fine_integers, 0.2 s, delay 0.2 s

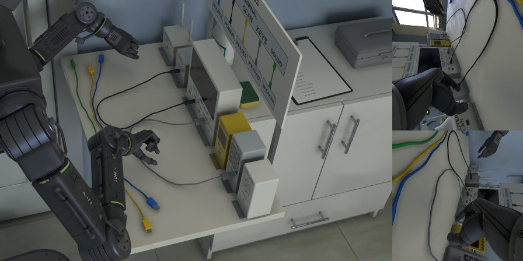R 432 -60 919, 60 -37 -71, 53 85 0, 17, tips 12 19 104, 13 60 105, 5 36 62, -8 34 55, -18 33 50. L 527 355 937, 68 17 -72, -24 97 0, 16, tips 13 -19 105, 13 -60 105, 5 -37 62, -8 -34 56, -18 -33 50. Base. Camera -84 -1143 2263, 35 60 -72, 90 -42 9
43168,-5957,91875,6487,22809,-2650,1694,1242,1866,10444,1258,6014,10534,512,3624,6234,-813,3354,5506,-1825,3252,4991,52712,35478,93660,-2928,23544,1168,1641,1281,-1916,10453,1283,-5973,10549,539,-3660,6196,-809,-3381,5573,-1789,-3305,4998,0,0,0

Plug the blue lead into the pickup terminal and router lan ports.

41524,-8305,91806,7136,22658,-2933,1702,1244,1870,10445,1283,6032,10526,476,3658,6234,-817,3386,5458,-1812,3253,4996,50296,37855,93600,-4181,23416,1709,1666,1337,-1931,10460,1279,-5926,10550,534,-3723,6141,-809,-3380,5580,-1733,-3338,4915,12,-5,-2
